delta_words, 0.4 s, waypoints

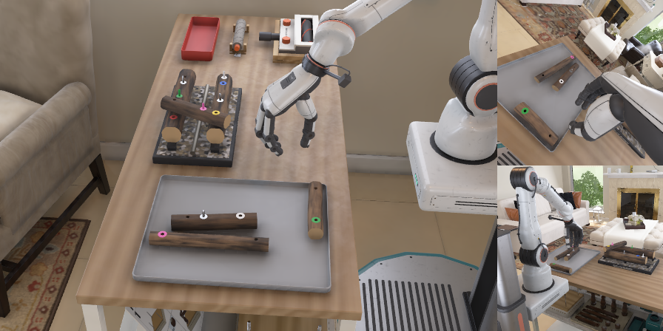R 117 891 1280, 16 99 3, -97 16 -15, 44, tips 22 34 177, 30 99 178, 6 100 178, -18 101 173, -39 103 155. Base. Camera 1072, 1 60 80, 100 -2 0

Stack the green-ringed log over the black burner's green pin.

R right 52 down 45 near 51 cw 11 tipright 2 open 1t500500500i500500500m500501500r500500500l500500500 B500500500
